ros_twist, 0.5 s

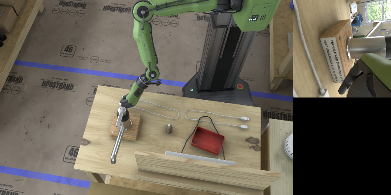R 339 -639 43, -17 -71 -68, 97 -24 1, 3, tips 16 34 123, 16 61 124, 7 43 73, -10 40 65. Base. Camera 1067 -509 1393, -48 -1 -88, 6 100 -4

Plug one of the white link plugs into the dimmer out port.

twist: {linear: {x: -0.005, y: -0.004, z: -0.024}, angular: {x: 0.10, y: 0.00, z: 0.02}}
gripper: {position: 0.012}
thumb: {thumb_x: 0.000, thumb_y: 0.000, thumb_z: 0.000}
index: {index_x: 0.000, index_y: 0.000, index_z: 0.000}
middle: {middle_x: 0.000, middle_y: 0.000, middle_z: 0.000}
ring: {ring_x: 0.000, ring_y: 0.000, ring_z: 0.000}
cmd_vel: {linear: {x: 0.000, y: 0.000}, angular: {z: 0.000}}
